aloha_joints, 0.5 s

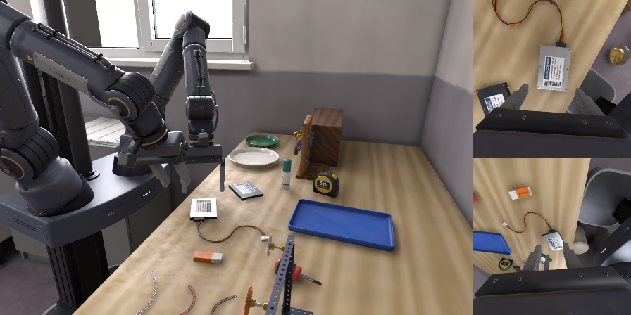R joints -16 19 -6 104 7 54 -99, 436 -93 144, 5 41 -91, -96 -23 -15, 42. L joints -3 27 20 120 -36 34 173, 396 69 45, 15 -21 -97, -83 -56 -1, 95. Torso joints 430. Camera 877 -599 451, -45 82 -36, 87 49 0
[-0.056, 0.469, 0.345, 2.103, -0.629, 0.592, 3.028, 0.86, -0.287, 0.329, -0.106, 1.816, 0.117, 0.939, -1.727, 0.38, 0.430]

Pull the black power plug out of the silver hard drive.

[-0.055, 0.469, 0.346, 2.103, -0.628, 0.592, 3.027, 0.86, -0.351, 0.634, -0.068, 1.622, -0.028, 1.038, -1.798, 0.38, 0.430]
